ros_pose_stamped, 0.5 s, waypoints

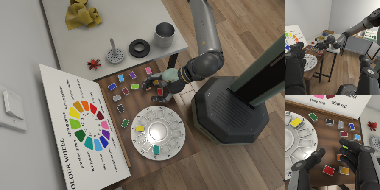R 560 -355 75, 54 -45 -72, -30 -89 33, 33, tips 0 -26 145, 23 25 146, 0 25 146, -23 24 146. L 515 87 327, -24 -97 -7, -97 23 10, 126, tips 0 76 145, 23 -74 147, 0 -74 147, -23 -74 147. Camera 788 -184 748, -27 -26 -93, -69 72 0
right_pose: {position: {x: 0.5604, y: -0.3550, z: 0.0747}, orientation: {x: 0.922, y: -0.091, z: 0.312, w: 0.211}}
right_gripper: {position: 0.0334}
right_thumb: {thumb_x: 0.0000, thumb_y: -0.0263, thumb_z: 0.1449}
right_index: {index_x: 0.0230, index_y: 0.0248, index_z: 0.1464}
right_middle: {middle_x: 0.0000, middle_y: 0.0248, middle_z: 0.1464}
right_ring: {ring_x: -0.0230, ring_y: 0.0245, ring_z: 0.1464}
left_pose: {position: {x: 0.5151, y: 0.0868, z: 0.3270}, orientation: {x: 0.480, y: -0.552, z: 0.394, w: 0.557}}
left_gripper: {position: 0.1261}
left_thumb: {thumb_x: 0.0000, thumb_y: 0.0758, thumb_z: 0.1449}
left_index: {index_x: 0.0230, index_y: -0.0741, index_z: 0.1465}
left_middle: {middle_x: 0.0000, middle_y: -0.0741, middle_z: 0.1465}
left_ring: {ring_x: -0.0230, ring_y: -0.0741, ring_z: 0.1465}

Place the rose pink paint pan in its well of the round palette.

right_pose: {position: {x: 0.4835, y: -0.4445, z: 0.0557}, orientation: {x: 0.940, y: -0.028, z: 0.294, w: 0.173}}
right_gripper: {position: 0.0336}
right_thumb: {thumb_x: 0.0000, thumb_y: -0.0265, thumb_z: 0.1448}
right_index: {index_x: 0.0230, index_y: 0.0249, index_z: 0.1463}
right_middle: {middle_x: 0.0000, middle_y: 0.0249, middle_z: 0.1463}
right_ring: {ring_x: -0.0230, ring_y: 0.0245, ring_z: 0.1462}
left_pose: {position: {x: 0.5152, y: 0.0873, z: 0.3270}, orientation: {x: 0.480, y: -0.552, z: 0.394, w: 0.556}}
